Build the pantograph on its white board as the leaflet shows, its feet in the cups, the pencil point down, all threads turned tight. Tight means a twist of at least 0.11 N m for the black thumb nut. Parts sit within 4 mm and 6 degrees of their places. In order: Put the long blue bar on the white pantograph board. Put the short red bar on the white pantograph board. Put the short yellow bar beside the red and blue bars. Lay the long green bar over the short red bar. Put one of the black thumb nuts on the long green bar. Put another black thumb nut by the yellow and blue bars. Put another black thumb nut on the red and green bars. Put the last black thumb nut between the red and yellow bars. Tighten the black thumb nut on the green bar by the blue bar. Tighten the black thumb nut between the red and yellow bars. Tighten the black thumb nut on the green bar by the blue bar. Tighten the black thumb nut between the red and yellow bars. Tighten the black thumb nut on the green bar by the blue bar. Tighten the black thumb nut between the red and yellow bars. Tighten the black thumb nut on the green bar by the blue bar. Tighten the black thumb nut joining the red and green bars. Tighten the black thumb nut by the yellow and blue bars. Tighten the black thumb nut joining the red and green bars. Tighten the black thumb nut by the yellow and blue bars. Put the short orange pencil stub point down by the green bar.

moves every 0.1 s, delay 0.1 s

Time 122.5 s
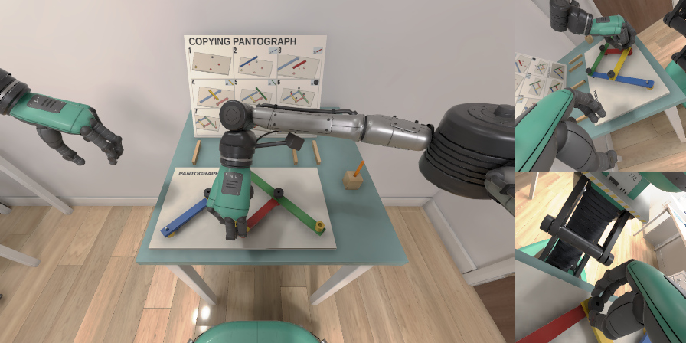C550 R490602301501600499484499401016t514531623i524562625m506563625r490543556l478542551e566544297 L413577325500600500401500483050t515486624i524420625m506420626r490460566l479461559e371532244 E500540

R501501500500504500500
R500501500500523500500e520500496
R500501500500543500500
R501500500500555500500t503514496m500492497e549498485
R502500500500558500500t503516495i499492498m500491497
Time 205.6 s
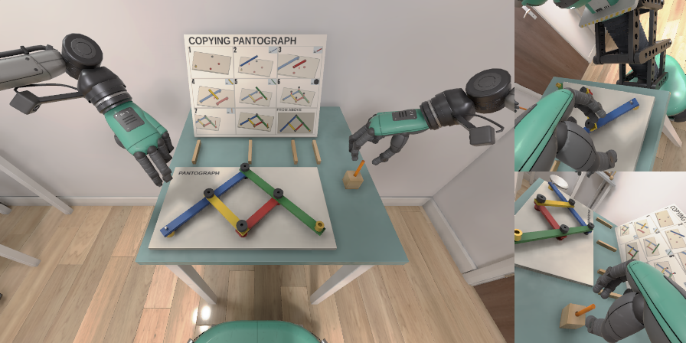C550 R564591338489599500406489532033t515523625i524571625m506571625r490540566l479539559e620531255 L441584323500600500423500564050t515485624i523421626m506421625r490459566l479461559e384526271 E500540

R500514499i500496500m500495500
R500513499t500505500i500496500m500495500
R500513499t500505500i500496500m500495500
R500511499500501500500t500505500i500496500m500495500
R500507500t500504500i500496500m500495500
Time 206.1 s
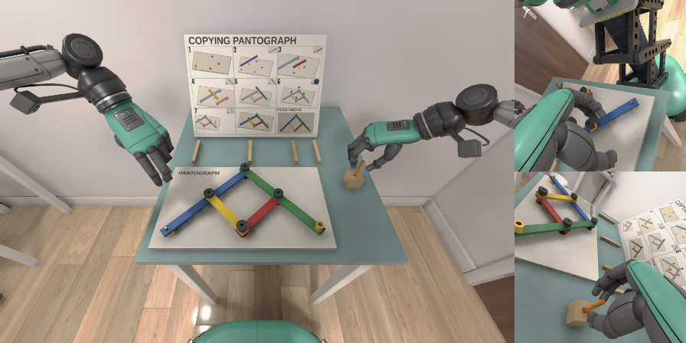C550 R564597337489599500406489533020t515530625i524565625m506563626r490540566l479539559e620533256 L441584323500600500424500564050t515485624i523421626m506421625r490459566l479461559e384526271 E500540

Rt500505500i500496500m500495500
Rt500505500i500496500m500495500
Rt500505500i500495500
Ri500495500
Ri500499500
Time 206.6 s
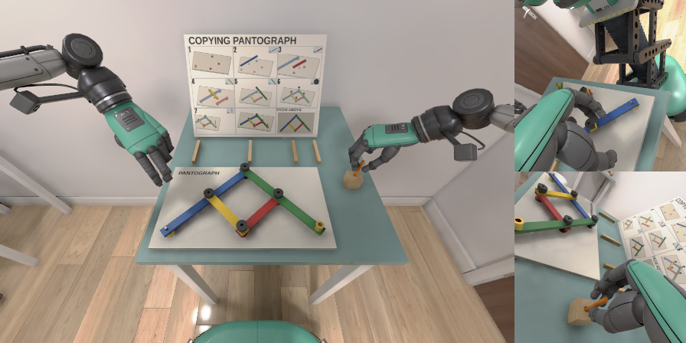C550 R564599337489599501407489534006t515537625i524559625m506556626r490540566l479539559e620533256 L441584323500600500424500564050t515485624i523421626m506421625r490459566l479461559e384526271 E500540

Rt500506498i499498499m500497498r500500499l500500499
Rt499501500i500498500m500499500r500500501l501500500
hold
Rt500501500i500500499m500499500r500500501
Rt501507498i499499499m500497499r500501498l500500499
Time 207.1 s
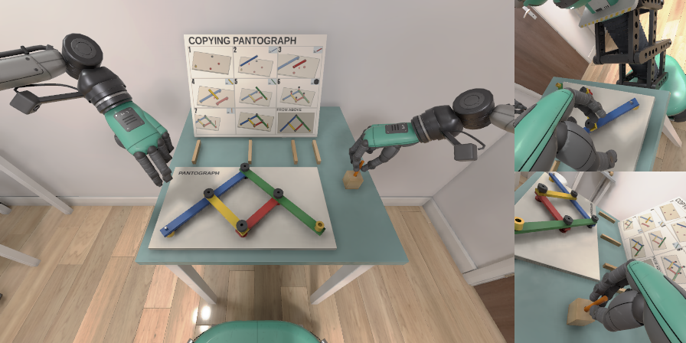C550 R564599337489599501407489534002t515538625i524556625m506555625r490540566l479539559e620533256 L441584323500600500424500564050t515485624i523421626m506421625r490459566l479461559e384526271 E500540

Rm500497498r500500497l500500497
Rt500504498m500498499l501498499
Rm500499499
Rt500502499i500497499l501499500
Rm500501500l501499501
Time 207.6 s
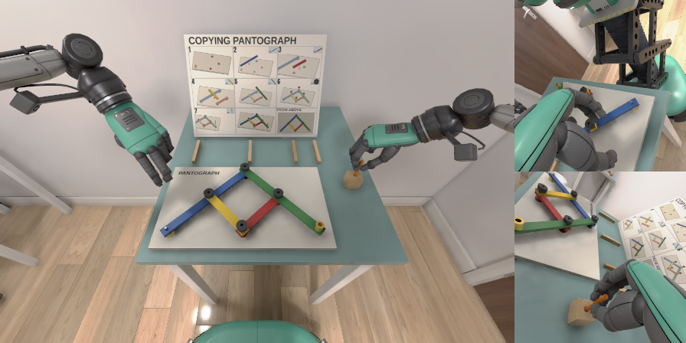C550 R564599337489599501407489534000t515541623i523557625m506554624r490540564l480537558e620533256 L441584323500600500424500564050t515485624i523421626m506421625r490459566l479461559e384526271 E500540

hold
hold
hold
hold
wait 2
R500492500e500494500
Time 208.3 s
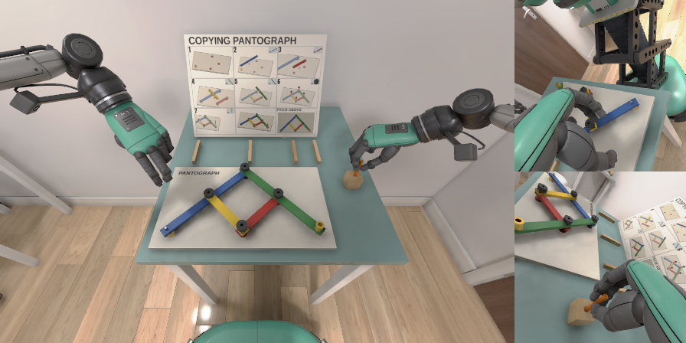C550 R564599337489599501407489534000t515541623i524556625m506555625r490540564l480537559e620533256 L441584323500600500424500564050t515485624i523421626m506421625r490459566l479461559e384526271 E500540

R500485500
R500480500
R500481499
R500477500
R499473499500499500500
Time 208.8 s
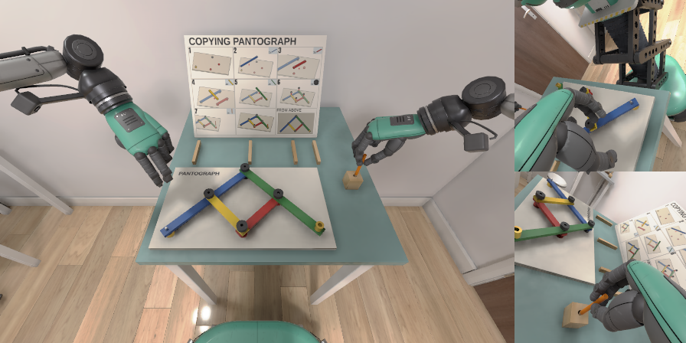C550 R564591337489599501407489534000t515541623i524556625m506555625r490540564l480537559e620531255 L441584323500600500424500564050t515485624i523421626m506421625r490459566l479461559e384526271 E500540

R492474490500496500500
R483479479500493499500
R475488471500491499500
R471495467500489499500
R469500464500488500500
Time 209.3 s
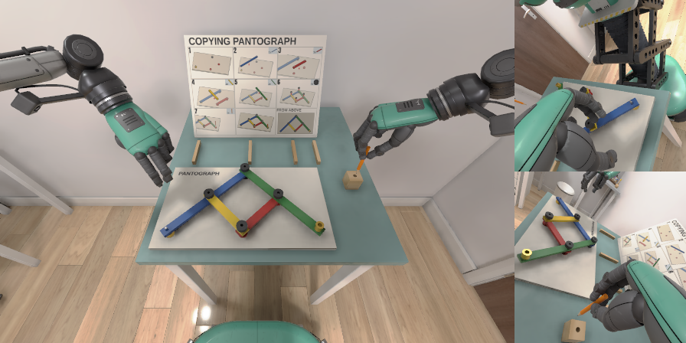C550 R558581330490599500404490526000t515541623i524556625m506555625r490540564l480537559e622529252 L441584323500600500424500564050t515485624i523421626m506421625r490459566l479461559e384526271 E500540

R469500464500488500500
R470500464500488500500
R470499464500487500500
R469500464500487500500e501496500
R470500466501488500500
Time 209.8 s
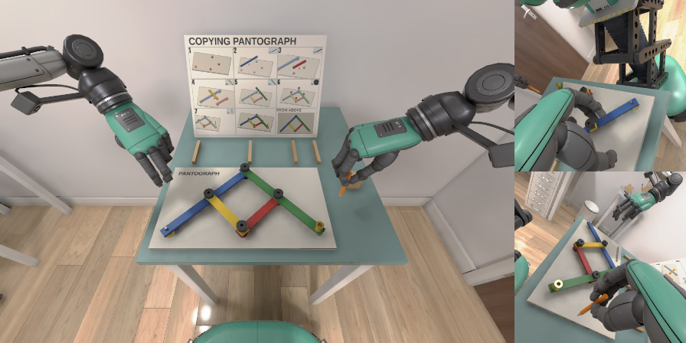C550 R543581312491600499401491505000t515541623i524556625m506555625r490540564l480537559e622530249 L441584323500600500424500564050t515485624i523421626m506421625r490459566l479461559e384526271 E500540

R476500473501491500500
R483500480500494500500
R492499489
hold
R500500500
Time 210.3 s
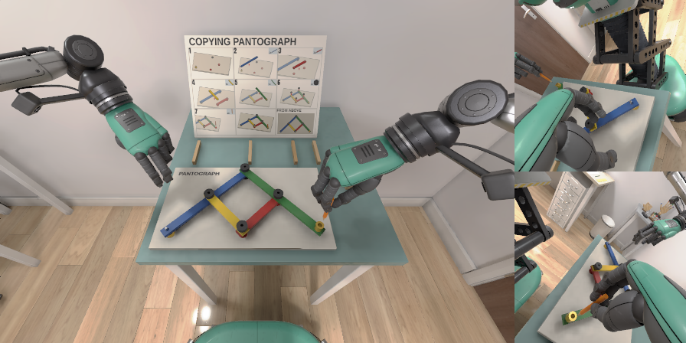C550 R532581300492600499401492491000t515541623i524556625m506555625r490540564l480537559e622529251 L441584323500600500424500564050t515485624i523421626m506421625r490459566l479461559e384526271 E500540

R500500500500499500500
R500500500
hold
R500500500499500501500
R502505501498500504500
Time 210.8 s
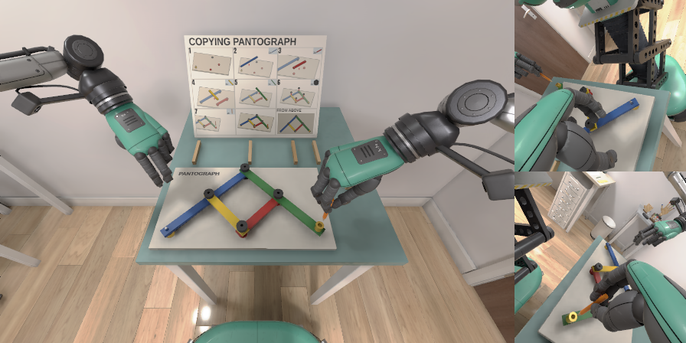C550 R532582300492600499401491490000t515541623i524556625m506555625r490540564l480537559e622529251 L441584323500600500424500564050t515485624i523421626m506421625r490459566l479461559e384526271 E500540

R504510502497500507500
R504512502497501506500
R502511501
R500510501500500501500
R500509500
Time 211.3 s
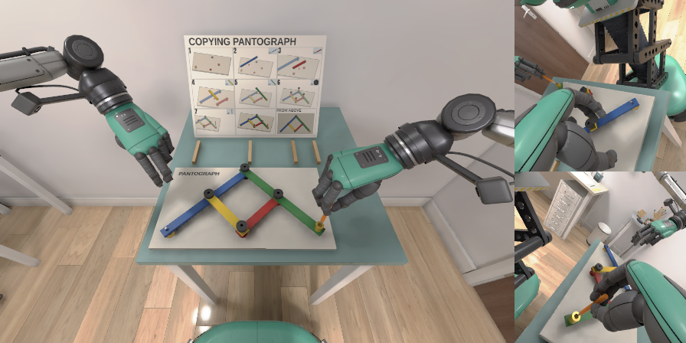C550 R533586300484599495402483491000t515541623i524556625m506555625r490540564l480537559e622531250 L441584323500600500424500564050t515485624i523421626m506421625r490459566l479461559e384526271 E500540

R500509500
R500509500
R500511500
R500512499
R500512499
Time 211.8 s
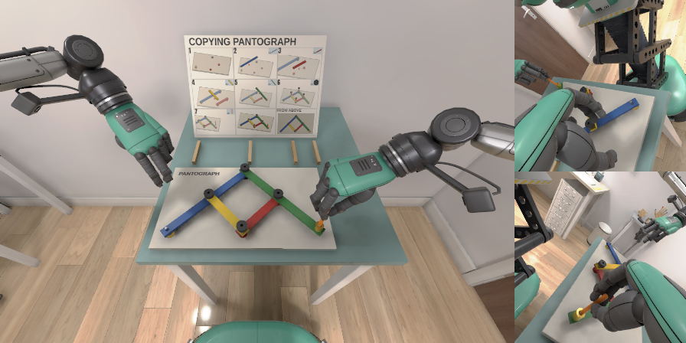C550 R533592301484598495402483491000t515541623i524556625m506555625r490540564l480537559e622533251 L441584323500600500424500564050t515485624i523421626m506421625r490459566l479461559e384526271 E500540

R500511499
R500510500
R500509500
hold
R500502500
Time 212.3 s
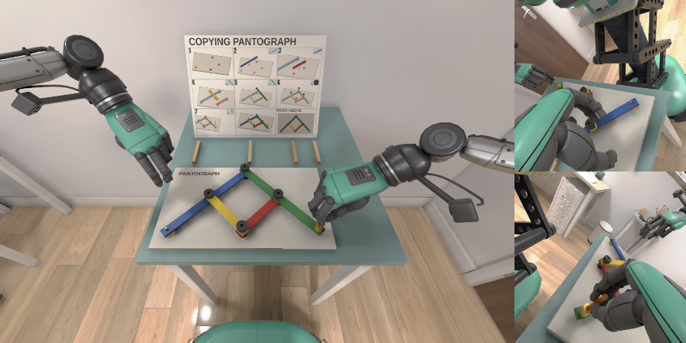C550 R533597300483598495402483491000t515541623i524556625m506555625r490540564l480537559e622534251 L441584323500600500424500564050t515485624i523421626m506421625r490459566l479461559e384526271 E500540

hold
hold
Rl500499501
R500499500t500501500i500499500l500499500
Rt500499500i500501500m500501500l500501500
Rt500498500i500502500m500502500l500501500
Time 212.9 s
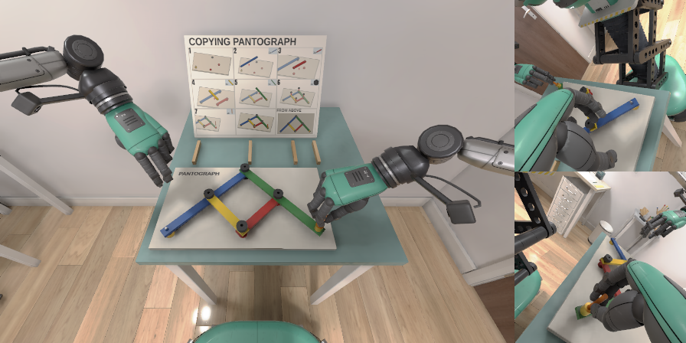C550 R533597300484598495402483491000t515541624i524557625m506555625r490540564l480536559e622534251 L441584323500600500424500564050t515485624i523421626m506421625r490459566l479461559e384526271 E500540

R500498500t500498500i500502500m500503500
R500496500t500497500i500503500m500503500
R500489499t500493500i500506500m500506500
R500483499t500487501i500511501m500512501r500500501l500501500
R500480500t500486501i500511501m500512501r500500502
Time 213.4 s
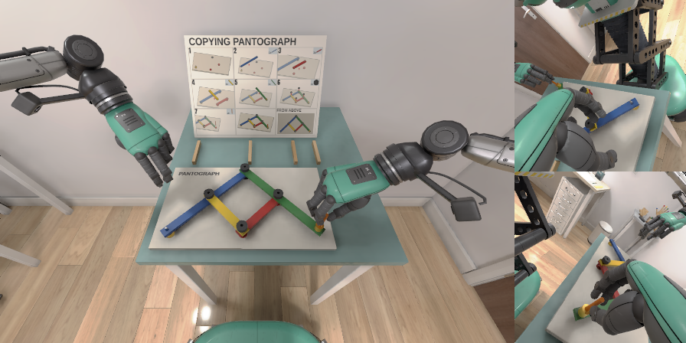C550 R533593300484599495402483491015t515533624i524564625m506562625r490540564l479537559e622533251 L441584323500600500424500564050t515485624i523421626m506421625r490459566l479461559e384526271 E500540

R502480500
R512479503t500494500m500504500l500501500
R523479506
R525481506l500501501
R520485505
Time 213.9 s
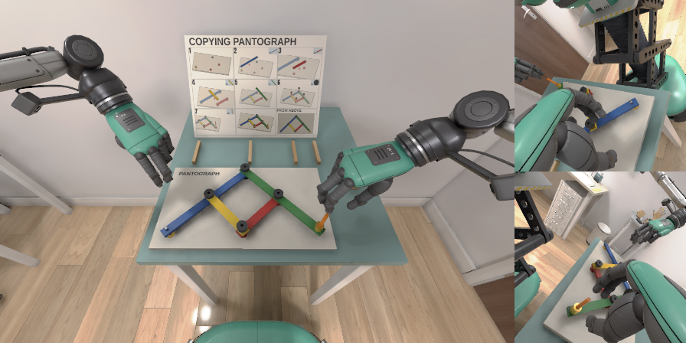C550 R540583302483598495402483491033t515523624i524571626m506571625r490540565l479538559e623531246 L441584323500600500424500564050t515485624i523421626m506421625r490459566l479461559e384526271 E500540

R511491503
R504497501
hold
hold
hold
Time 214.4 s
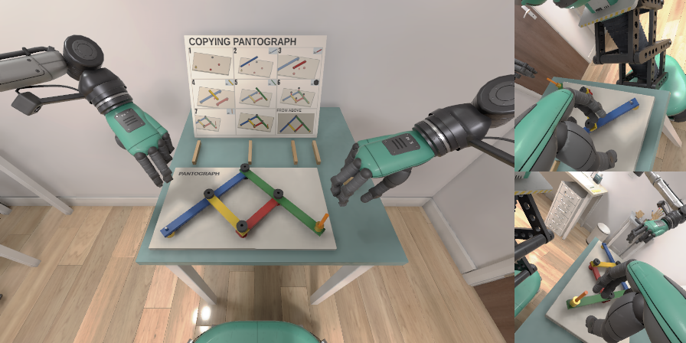C550 R543581303484598495402483491034t515522624i524571626m506571625r490540566l479539560e624531245 L441584323500600500424500564050t515485624i523421626m506421625r490459566l479461559e384526271 E500540

hold
hold
hold
hold
hold
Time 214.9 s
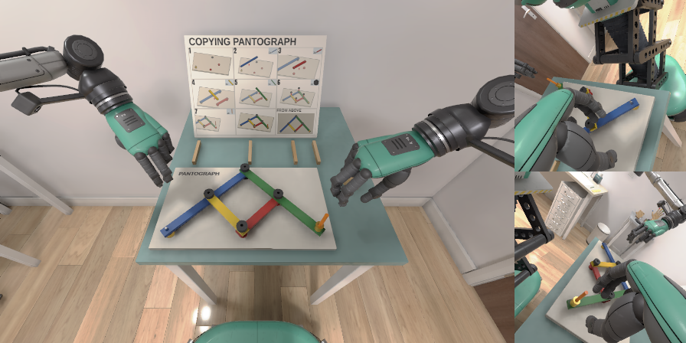C550 R543581303484599495402483491034t515522624i524571626m506571625r490540566l479539560e624531245 L441584323500600500424500564050t515485624i523421626m506421625r490459566l479461559e384526271 E500540

done
